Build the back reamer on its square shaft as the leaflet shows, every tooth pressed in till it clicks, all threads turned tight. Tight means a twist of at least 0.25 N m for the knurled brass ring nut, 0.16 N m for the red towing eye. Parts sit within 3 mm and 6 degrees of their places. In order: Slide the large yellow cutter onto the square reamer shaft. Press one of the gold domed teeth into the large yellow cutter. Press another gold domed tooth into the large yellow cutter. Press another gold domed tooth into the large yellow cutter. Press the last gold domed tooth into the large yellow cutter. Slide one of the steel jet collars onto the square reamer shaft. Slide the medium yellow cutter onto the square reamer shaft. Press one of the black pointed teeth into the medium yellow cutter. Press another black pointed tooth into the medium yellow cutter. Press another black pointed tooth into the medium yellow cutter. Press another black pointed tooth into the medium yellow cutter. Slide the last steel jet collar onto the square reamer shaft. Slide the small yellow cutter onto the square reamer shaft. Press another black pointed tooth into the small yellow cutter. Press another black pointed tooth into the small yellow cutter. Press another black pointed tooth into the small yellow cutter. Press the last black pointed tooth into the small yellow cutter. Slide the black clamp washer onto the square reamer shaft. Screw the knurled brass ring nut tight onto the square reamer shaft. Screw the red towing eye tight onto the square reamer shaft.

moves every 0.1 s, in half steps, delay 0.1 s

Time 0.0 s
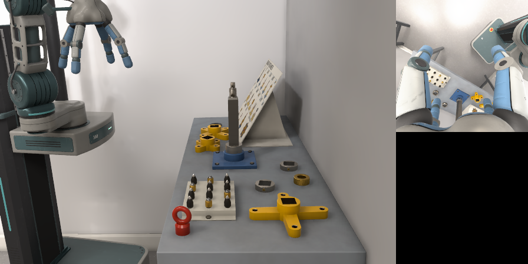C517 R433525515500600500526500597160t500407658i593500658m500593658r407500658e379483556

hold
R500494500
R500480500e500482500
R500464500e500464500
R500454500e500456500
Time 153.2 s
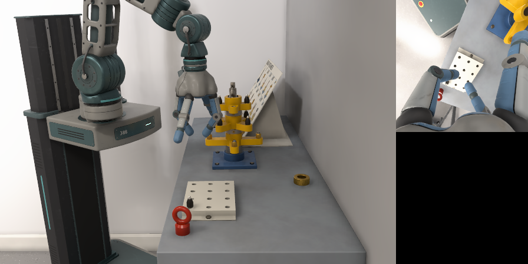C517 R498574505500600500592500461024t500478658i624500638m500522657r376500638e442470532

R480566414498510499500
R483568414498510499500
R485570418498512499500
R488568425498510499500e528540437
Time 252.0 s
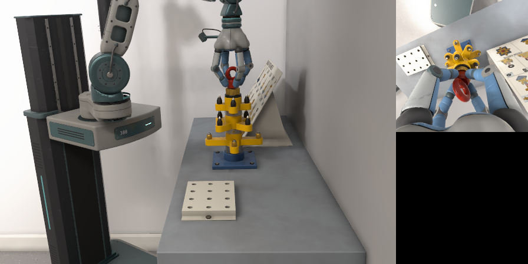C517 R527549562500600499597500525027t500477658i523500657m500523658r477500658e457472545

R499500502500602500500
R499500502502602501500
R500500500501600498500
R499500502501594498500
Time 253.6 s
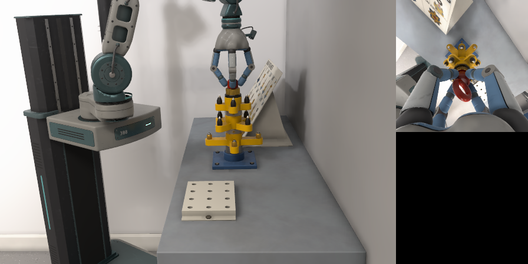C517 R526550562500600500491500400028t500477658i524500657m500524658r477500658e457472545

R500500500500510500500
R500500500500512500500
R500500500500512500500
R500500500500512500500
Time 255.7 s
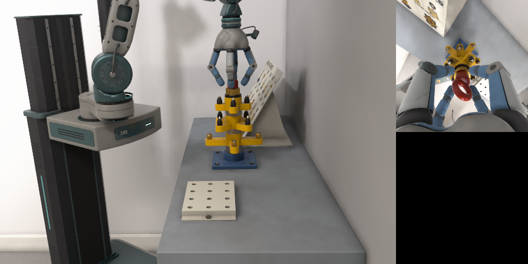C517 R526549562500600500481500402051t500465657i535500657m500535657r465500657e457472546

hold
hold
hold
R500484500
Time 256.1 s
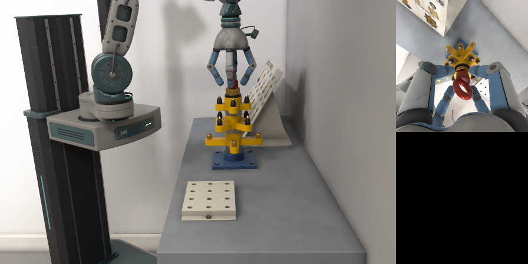C517 R526549563500600500481500402051t500465657i534500657m500535658r465500657e457472546

R500466500
R500446500
R497434500
R482432502
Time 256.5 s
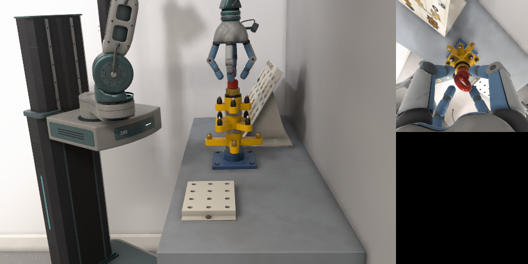C517 R526542562500600500481500402051t500465657i534500657m500535658r465500657e456471545

R460440504
R431462507
R410482512
R405496513
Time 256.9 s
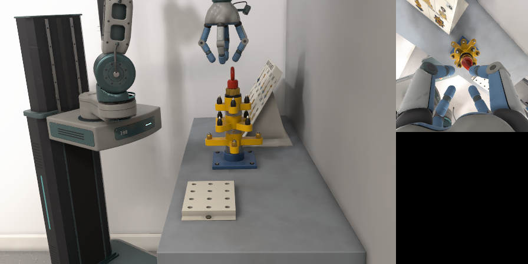C517 R518530563501600500481500402051t500465657i534500657m500535658r465500657e448470544

R412500513
R434500509
R455500507
R478500504
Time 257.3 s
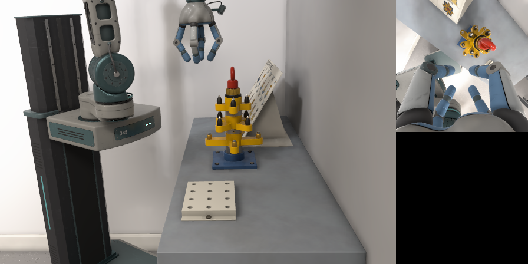C517 R500530566501600499481500402051t500465657i534500657m500535658r465500657e433469538

hold
R500500500502500501500
hold
hold
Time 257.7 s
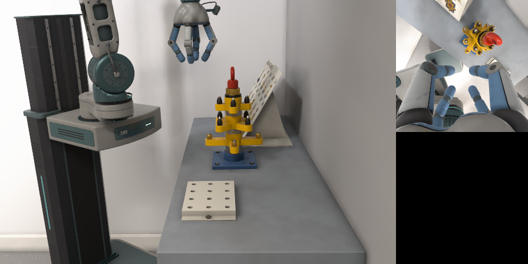C517 R497530567500600500481500402051t500465657i534500657m500535658r465500657e431469537

hold
hold
hold
hold
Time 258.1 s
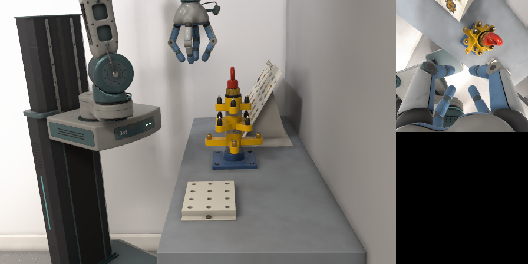C517 R497530567500600500481500402051t500465657i534500657m500535658r465500657e431469537

hold
hold
hold
hold
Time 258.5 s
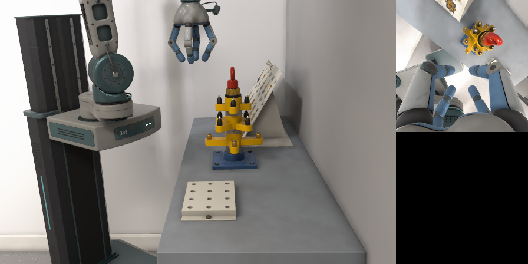C517 R497530567500600500481500402051t500465657i534500657m500535658r465500657e431469537

hold
hold
hold
hold
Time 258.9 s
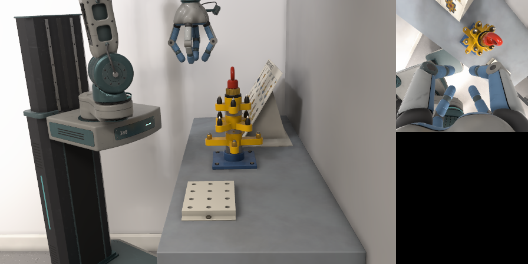C517 R497530567500600500481500402051t500465657i534500657m500535658r465500657e431469537

done
